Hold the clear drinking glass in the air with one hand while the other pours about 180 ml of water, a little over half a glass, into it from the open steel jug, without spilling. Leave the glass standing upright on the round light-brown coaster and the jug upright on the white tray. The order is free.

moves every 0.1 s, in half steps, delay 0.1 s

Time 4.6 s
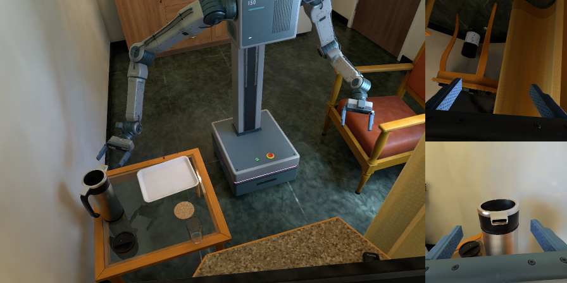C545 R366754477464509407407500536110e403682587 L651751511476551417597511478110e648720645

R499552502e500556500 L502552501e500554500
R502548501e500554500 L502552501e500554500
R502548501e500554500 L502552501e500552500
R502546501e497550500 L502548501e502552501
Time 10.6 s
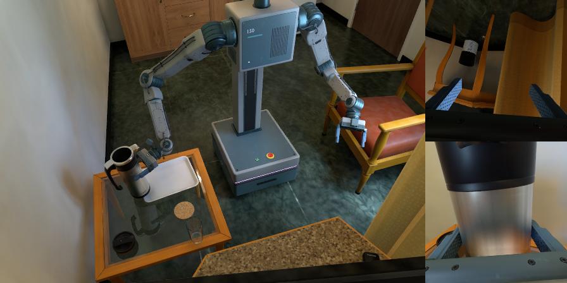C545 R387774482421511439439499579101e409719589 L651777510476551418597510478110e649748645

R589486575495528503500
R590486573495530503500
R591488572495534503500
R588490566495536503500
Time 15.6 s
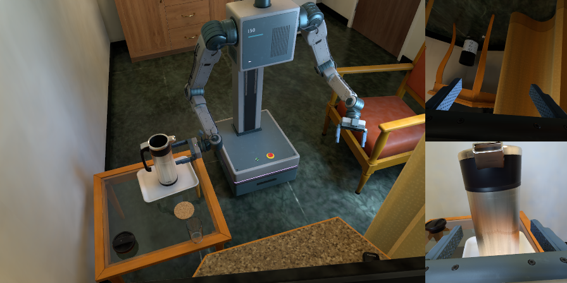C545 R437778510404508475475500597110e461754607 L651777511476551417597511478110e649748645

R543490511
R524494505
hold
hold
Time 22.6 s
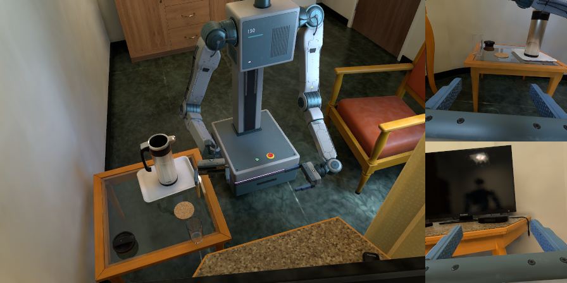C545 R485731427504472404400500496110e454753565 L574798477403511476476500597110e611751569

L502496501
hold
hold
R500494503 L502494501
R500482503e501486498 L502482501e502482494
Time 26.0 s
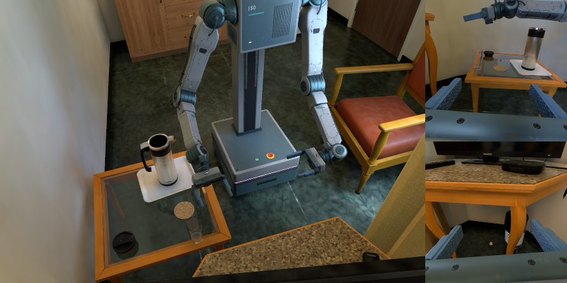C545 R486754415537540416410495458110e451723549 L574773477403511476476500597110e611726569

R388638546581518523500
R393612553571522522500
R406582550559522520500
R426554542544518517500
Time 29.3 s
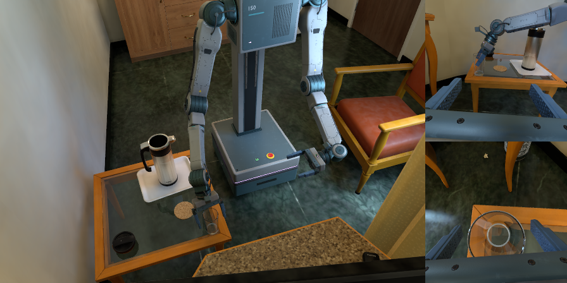C545 R481802426521587455409500458110e467723536 L574773477403511476476500597110e611726569

R502496501
hold
hold
R502496501500500500460
R502496501500500500460
R502496501500500500460
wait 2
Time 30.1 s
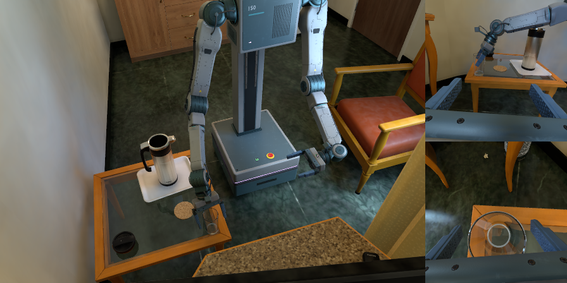C545 R481802426521587455409500458110e467723536 L574773477403511476476500597110e611726569

R499496502499500502460
R499496502499500502460
R499496502500500500490
R500494500500500500490
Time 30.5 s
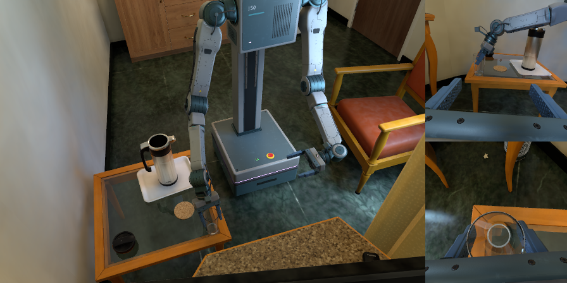C545 R481802426521587455409500458068e467723536 L574773477403510476476500597110e611726569

R502490501500500500490
R503480503499496502500
R508470507499492502500
R516458512500482500500
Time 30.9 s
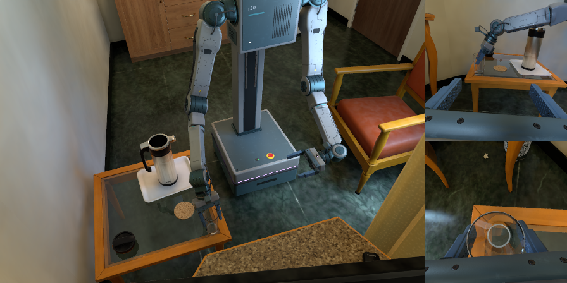C545 R481801426521587455409500458068e466723537 L574773476403511476476500597110e611726569

R530450521500474500500
R546444530500466500500
R564442542500460500500
R580442551500456500500
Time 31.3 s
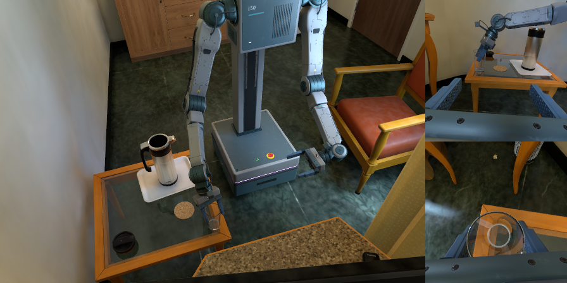C545 R486794429527587458417500445068e464724540 L574773477403510476476500597110e611726569

R593444560500456500500
R604444564498458499500
R608446568500460500500
R610448569500462500500
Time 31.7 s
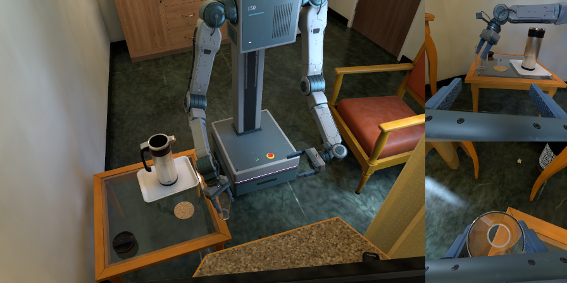C545 R501785438536587466432500427068e466728547 L574773477403510476476500597110e611726569

R611450570500464500500
R612452569501464498500
R612454569501466498500
R612456569501466498500
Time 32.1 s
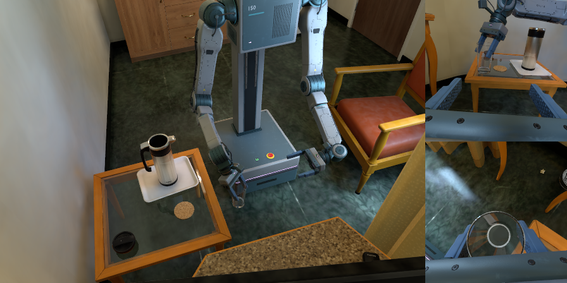C545 R519778449543587475449500414068e475731552 L574773477403510476476500597110e611726569

R614456567498464499500
R615458566498464499500
R615460566500462500500
R613464565500460500500
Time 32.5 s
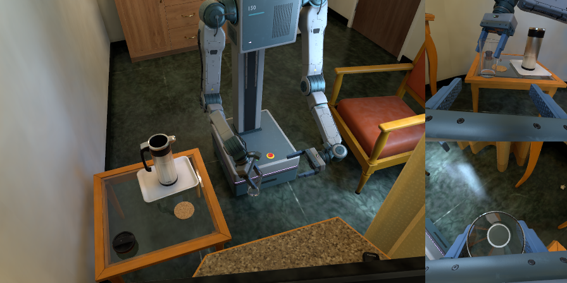C545 R537772460547587483467500406068e489734556 L574773477403510476476500597110e611726569

R610466559500458500500
R601470551500458500500 L496498502
R586474541501460498500 L489500498
R566482531501466498500 L474502496
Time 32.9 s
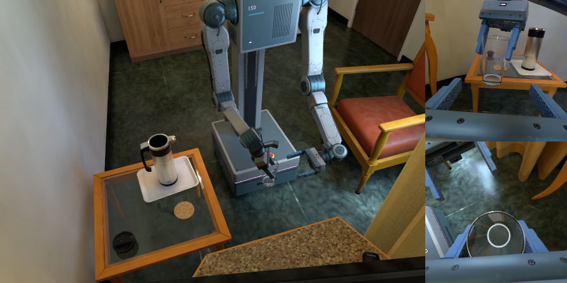C545 R555767469549587495489500401068e504734558 L574773477403510476476500597110e610726569

R545488521501474498500 L460504491
R528492514500484500500 L445506489
R513494506 L432508486
L428508485
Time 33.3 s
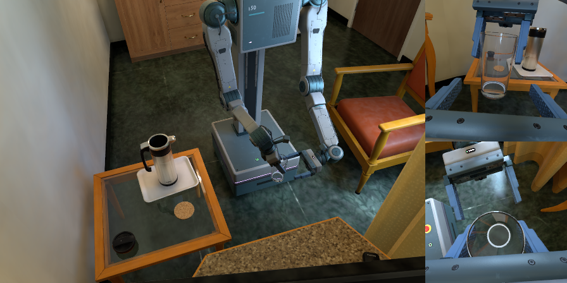C545 R562765473550587502504500400068e509733557 L568774475403510476476500597110e607725566

L431506485
L441504488
L453502490
L466500494
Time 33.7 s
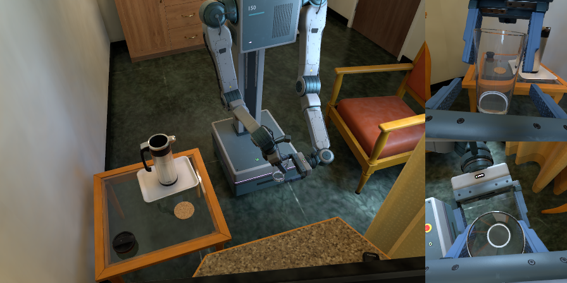C545 R563765473550587502504500400068e510733557 L557776472403510476476500597110e602722562

L476496495
L486496498
L492496501
R500496503
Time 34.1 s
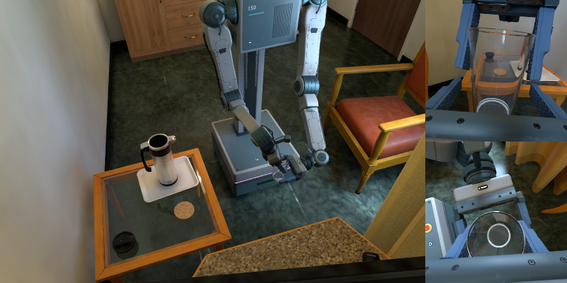C545 R563765473550587502504500400068e510733557 L553776471403510476476500597110e600721561

hold
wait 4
R499498502
hold
hold
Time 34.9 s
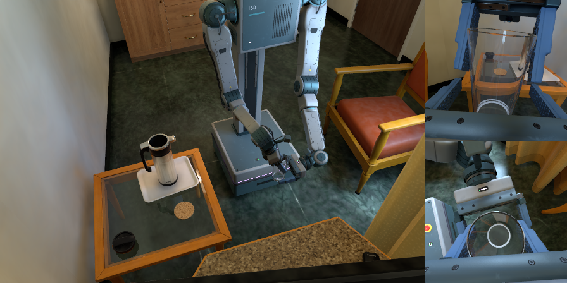C545 R563766473550587502504500400068e510733557 L552776471403510476476500597110e600721561

R499496502 L502496501500502500460
L502496501500502500460
L502496501500500500460
L500498503
L500498503500500500460
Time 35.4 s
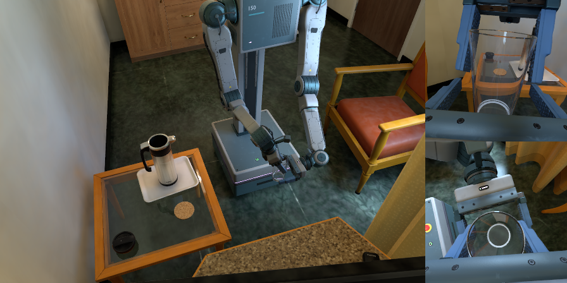C545 R563766473550587502504500400068e509733557 L553776471403510477477500597091e600721560

L499498502500500500460
L499496502500500500460
L500498503500500500490
L499496504500500500490
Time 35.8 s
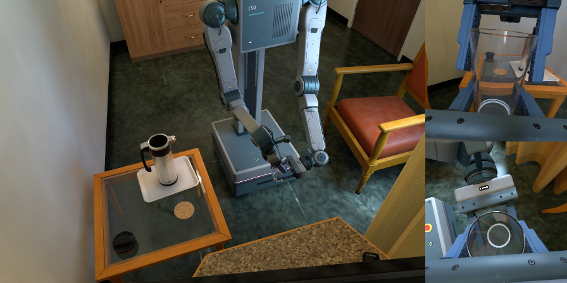C545 R563766473550587503504501400068e509733557 L553776471403510477477500597061e601721560

L499496504500500500490
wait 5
R500498500498500499540
R500498500498500499540
R500498500498500499540
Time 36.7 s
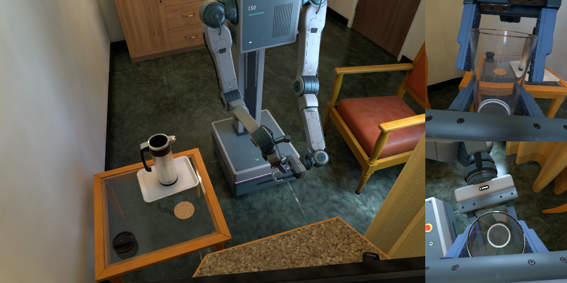C545 R563766473550587503504501400068e509733557 L553776471403511477476500597061e600721561

R500496500497500500540
R500498503497500500523
L500496500
R497494503500500500500
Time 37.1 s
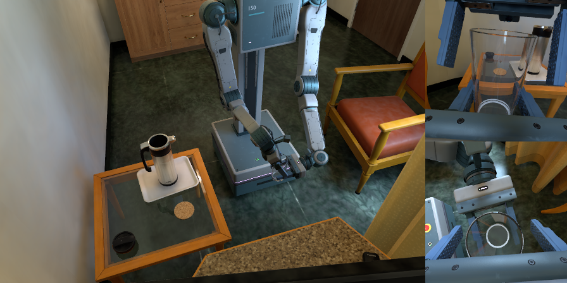C545 R563766473550587502504500400110e509733557 L552776471403511477477500597061e600721561

R493486502
R484470500
R476454500
R465440504498498499500
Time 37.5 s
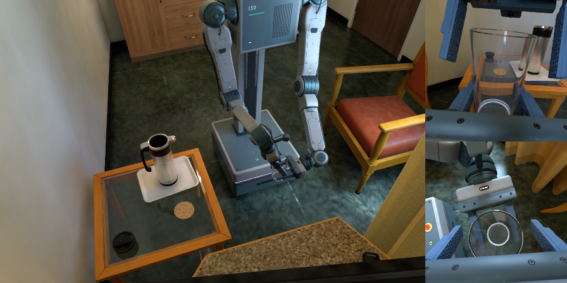C545 R561762473550587502504500400110e508733557 L552776471403510477477500597061e600721560

R457430510497496497500
R453430523494492492500
R454436537491486486500
R454448556485480481500
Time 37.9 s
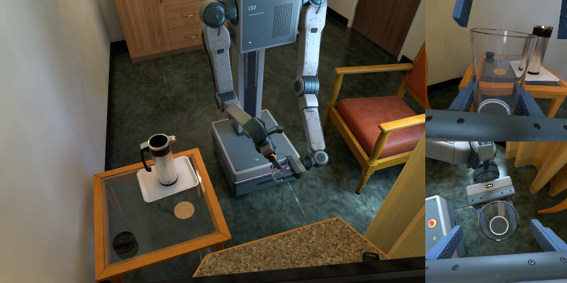C545 R553751475553585501508497400110e500734557 L552776471403510477477500597061e600721560

R454456568481474476500
R450466584480468474500 L500494503
R445470593481464473500 L500490503
R439474601483462474500 L500486503
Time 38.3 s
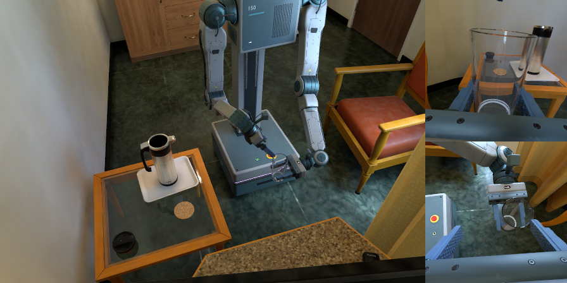C545 R545745487564577502522484404110e483736566 L552776471403511477477500597061e600721561

R433478607487462475500 L502484501
R427482611491462476500 L500482500
R421486614498462477500 L500482500
R414490616503462479500 L499484502
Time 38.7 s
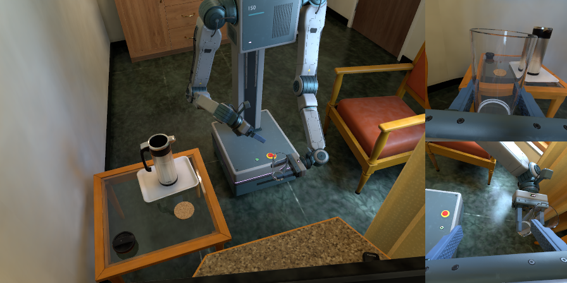C545 R534743505572568512539474412110e458731577 L552774471403511477477500597061e600722562

R410494615510466479500 L500490503
R408498614514470481500
R405502611521476482500
R404506607527482481500
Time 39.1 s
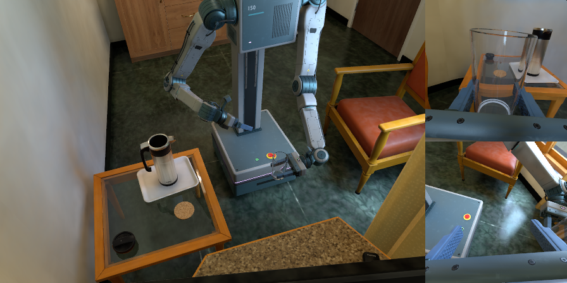C545 R518743523575559529552475418110e431717585 L552773471403511477477500597061e599722563

R401508602534490482500
R401510595536498483500
R401514589540504485500
R403516580540512487500
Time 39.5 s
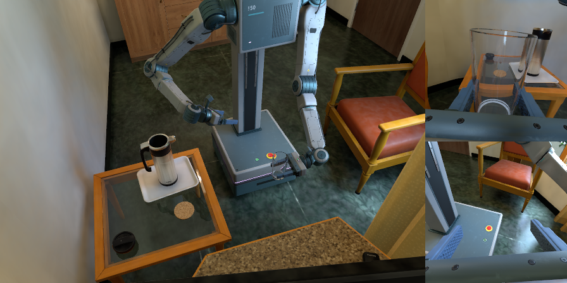C545 R502745539579544542552486416110e411698590 L552773471403511477477500597061e599722563

R406520572539518489500
R408522560536526492500
R411524553535530493500
R412526546532534496500
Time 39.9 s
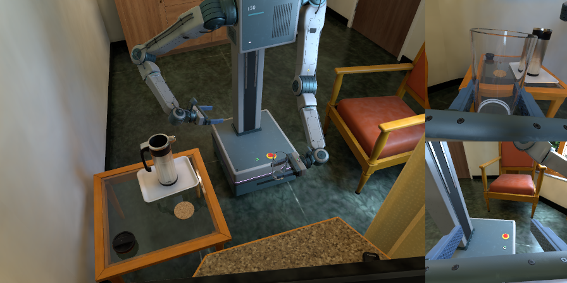C545 R487749549587530539541502409110e401681593 L552773471403511477477500597061e599722563

R415528537528538498500
R417530531524540500500
R419532522520542501500
R422534517517544505500
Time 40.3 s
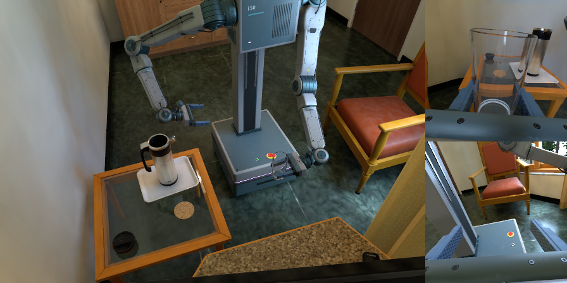C545 R473754554594524523520516403110e397671595 L552773471403511477477500597061e599722563

R424534511513546506500
R424534505509546508500
R426536499506546508500
R427536495503546508500
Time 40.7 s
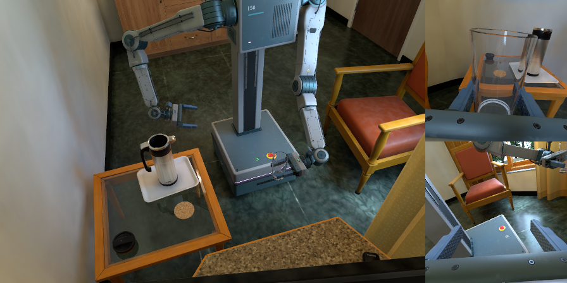C545 R460760555596527500494522403110e396666599 L552773471403511477477500597061e599722563

R431536490502548507500
R431536485499548507500
R432536480498548509500
R433534476495548509500
